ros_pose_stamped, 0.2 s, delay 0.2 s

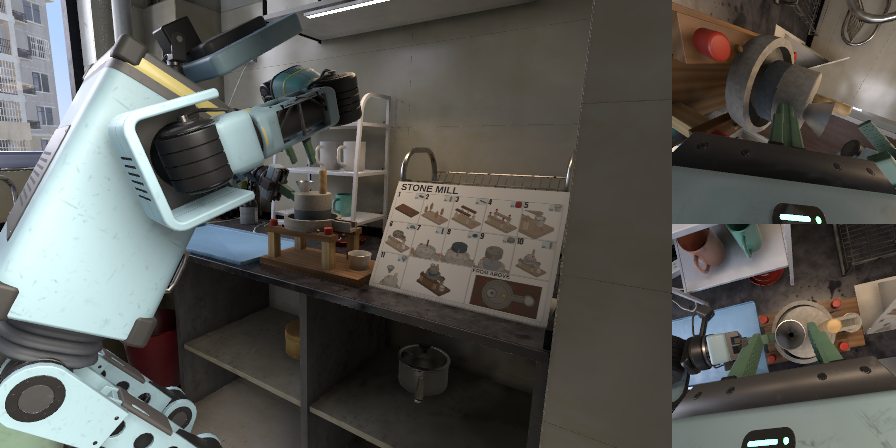R 520 124 321, 47 13 -87, 26 -96 0, 63. L 515 158 204, 24 -88 -41, 11 -40 91, 0. Base. Camera -156 -873 363, 62 76 -19, 78 -63 1
right_pose: {position: {x: 0.5195, y: 0.1237, z: 0.3211}, orientation: {x: -0.959, y: -0.129, z: -0.251, w: 0.031}}
right_gripper: {position: 0.0625}
left_pose: {position: {x: 0.5151, y: 0.1576, z: 0.2039}, orientation: {x: 0.832, y: 0.115, z: 0.073, w: 0.537}}
left_gripper: {position: 0.0000}
base: {forward: 0.0000, left: 0.0000, turn_left: 0.000}

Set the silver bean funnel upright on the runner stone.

right_pose: {position: {x: 0.5192, y: 0.1226, z: 0.3261}, orientation: {x: -0.959, y: -0.129, z: -0.250, w: 0.032}}
left_pose: {position: {x: 0.5142, y: 0.1596, z: 0.2060}, orientation: {x: 0.832, y: 0.116, z: 0.072, w: 0.537}}
left_gripper: {position: 0.0015}
